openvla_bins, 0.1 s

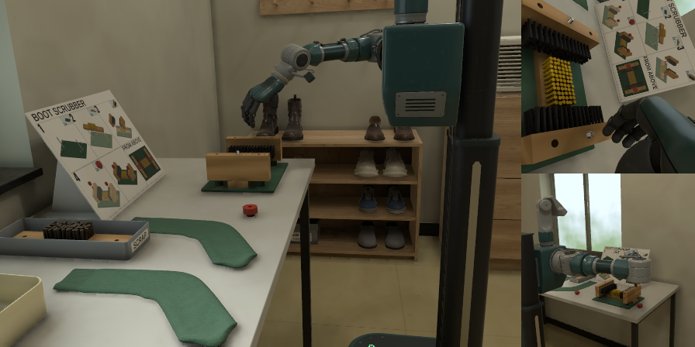R 0 -160 1549, -14 86 48, -82 17 -54, 49, tips 15 15 125, 21 79 126, 4 79 126, -12 79 122, -28 81 109. Base. Camera 1176, -5 -96 -27

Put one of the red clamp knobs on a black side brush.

132 128 135 119 160 136 123 128 125 128 128 129 129 128 129 129 128 128 128 128 128 128 128 128 128
